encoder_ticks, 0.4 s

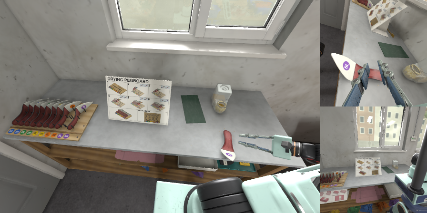R joints 76 62 15 90 34 73 -16, 370 -270 115, 42 76 -50, 78 -1 63, 27. Torso joints 407. Base. Head 6 49. Camera -2 143 761, 66 7 -75, 10 -99 0
2911,2757,2218,3072,2431,2873,1871,27,407,0,0,2048,2114,2603

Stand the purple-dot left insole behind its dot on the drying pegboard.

3066,2808,2199,3125,2415,2895,1684,27,407,0,0,2048,2112,2602
